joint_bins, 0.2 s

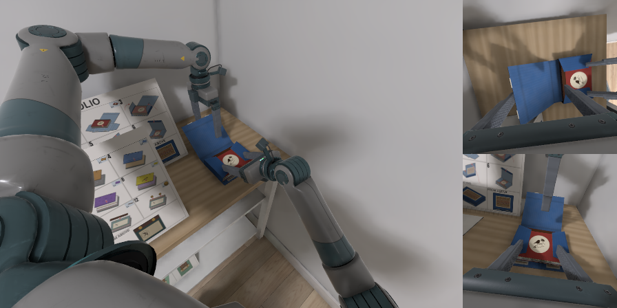R joints 35 -5 -52 98 36 -65 -8, 548 293 40, 26 79 -55, 95 -32 0, 89. L joints 105 61 -116 90 -77 76 7, 605 458 93, -3 -9 -100, -32 -94 9, 128. Torso joints 681. Base. Head 32 46. Camera 120 45 587, 59 37 -72, 53 -85 0

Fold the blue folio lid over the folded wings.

128 128 128 128 128 128 128 177 135 127 129 143 123 133 145 255 128 128 128 128 128 128
